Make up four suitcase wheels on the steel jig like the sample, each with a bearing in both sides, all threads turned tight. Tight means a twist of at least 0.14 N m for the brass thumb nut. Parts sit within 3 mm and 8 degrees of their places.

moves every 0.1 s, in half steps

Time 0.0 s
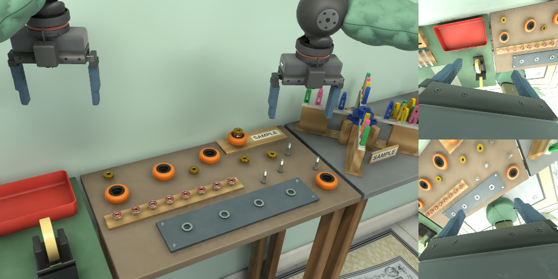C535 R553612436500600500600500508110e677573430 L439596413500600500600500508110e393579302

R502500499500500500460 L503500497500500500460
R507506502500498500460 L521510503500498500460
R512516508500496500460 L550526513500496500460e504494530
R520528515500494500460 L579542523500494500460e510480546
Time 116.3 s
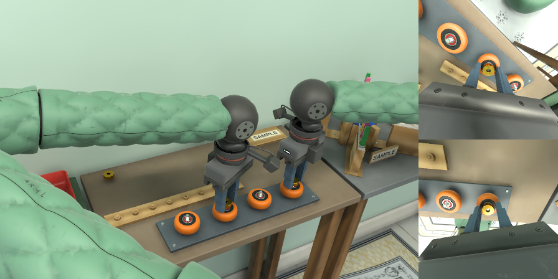C535 R557657435500600500564500577033e682603433 L517657415500600500449500414033e409577355

R502500499500384500500 L502500499500382500500e503494503
R502502499500384500500 L502500499500384500500
R502500499500382500500e496498501 L502500499500382500500e505490503
R502500499500380500500 L502500499500380500500
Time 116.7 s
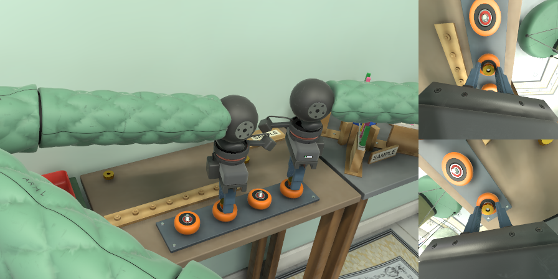C535 R557657435500600500487500599033e682603433 L516657415500600500528500404033e409576355

R502500499500380500500 L502500499500380500500e507490505
R503502497500382500500 L502502499500382500500
R503502497500384500500e498498501 L502500499500384500500e504494505
R502502499500384500500 L502500499500384500500
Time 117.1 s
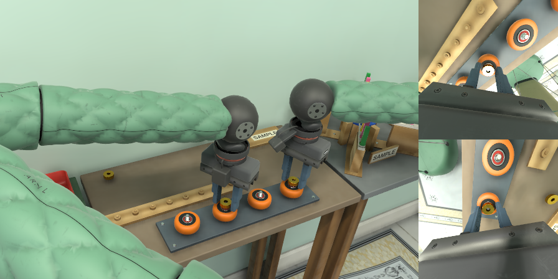C535 R557657435500600499417501556033e682603433 L516657415500600500590500457033e409574356

R502500499501384502500 L503500497500384500500e504492505
R500500497501382502500 L502502499500382500500
R502500499500384500500e498498501 L502500499500384500500e507492505
R502500499500384500500 L500500497500382500500
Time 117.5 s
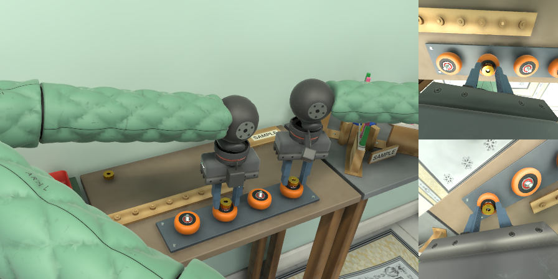C535 R557657435500600500402500478033e682603433 L516657415500600500593500536033e410573356

R502500499500380500500 L502500499500380500500e507490505
R502500499500380500500 L503502497500380500500
R502500499500382500500e498500501 L503500497500382500500e503494503
R502502499500412500500 L502500499500412500500
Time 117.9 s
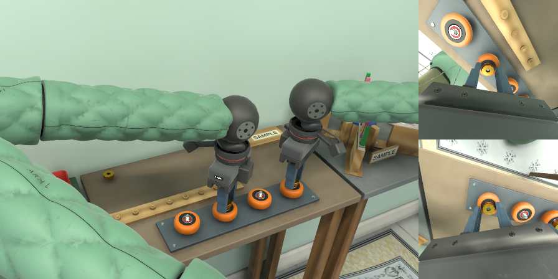C535 R557656435500600500443500418033e682603433 L517657415500600500544500590033e410571356

R502500499501456502500 L502500499500456500500
hold
hold
R503502497500500500477 L502500499500502500477
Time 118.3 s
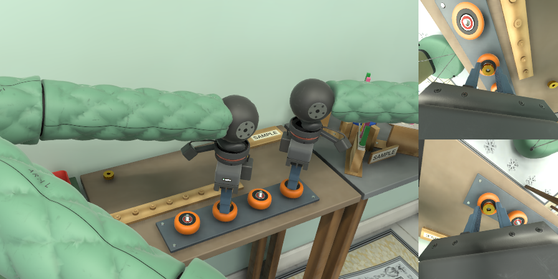C535 R557656435500600500469500405033e682603433 L517657415500600500516500599033e410571356

hold
hold
R502500499
R502500499500502500500
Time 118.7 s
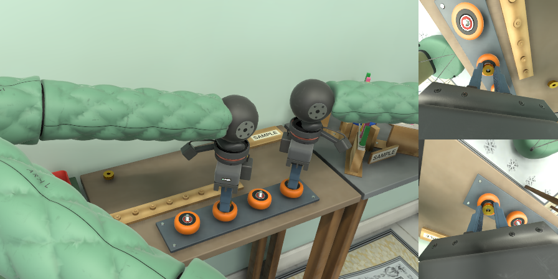C535 R557657435500600500469500405024e682603433 L516657415500600500517500599024e410571356

R502500499500530500500 L502500499500528500500e503498503
R502500499500574500500 L502500499500574500500
R502500499500608500500e497500500 L502500499500608500500e500504503
R502500499500616500500 L502500499500616500500
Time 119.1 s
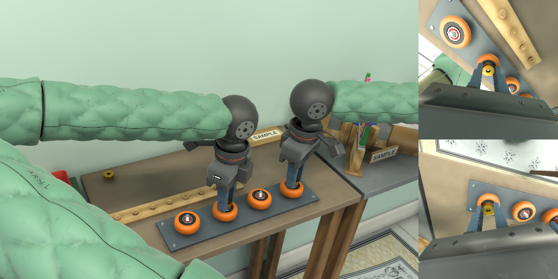C535 R557657435500600500431500427024e682603433 L516657415500600500557500582024e410572356

R502500499501616502500 L502500499501616502500e501502504
R502500499501620502500 L502500499501620502500
R502500499500618500500e497498500 L502500499500618500500e500506503
R500500500500618500500 L502500499500618500500
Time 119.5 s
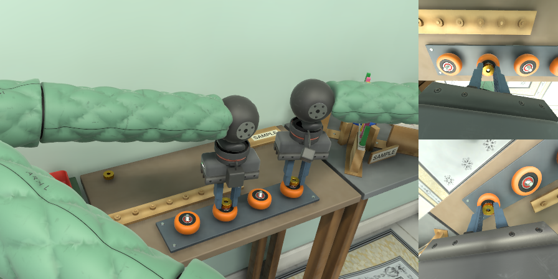C535 R557657435500600499400500501024e682603433 L517657415500600500599500514024e410573356

R500500500502620499500 L502500499500620500500e498506501
R500500500503618500500 L502500499500618500500
R502500499501620502500e500500500 L502500499500620500500e500504503
R502500499501620502500 L502500499501620502500
